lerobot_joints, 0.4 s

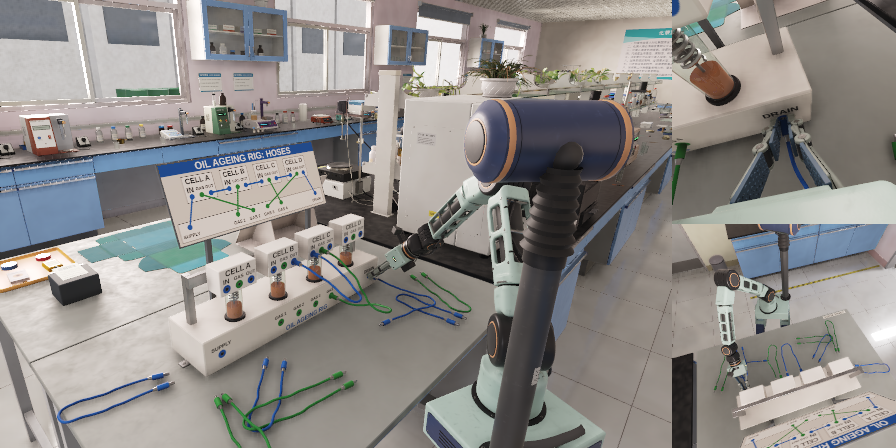R joints 34 34 21 107 78 17 -113, 672 -66 60, 67 26 -70, 35 -94 0, 14. Torso joints 272. Base. Camera -441 663 727, 83 -43 -34, -45 -89 2
{"j1.pos": 33.5, "j2.pos": 34.4, "j3.pos": 21.1, "j4.pos": 107.2, "j5.pos": 78.2, "j6.pos": 16.5, "j7.pos": -112.5, "grip.pos": 10, "t1.pos": 271.5, "forward.pos": 0.0, "left.pos": 0.0, "turn_left.pos": 0.0}

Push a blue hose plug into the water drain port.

{"j1.pos": 33.7, "j2.pos": 34.2, "j3.pos": 21.1, "j4.pos": 107.5, "j5.pos": 78.1, "j6.pos": 16.6, "j7.pos": -112.6, "grip.pos": 19, "t1.pos": 271.5, "forward.pos": 0.0, "left.pos": 0.1, "turn_left.pos": 0.0}
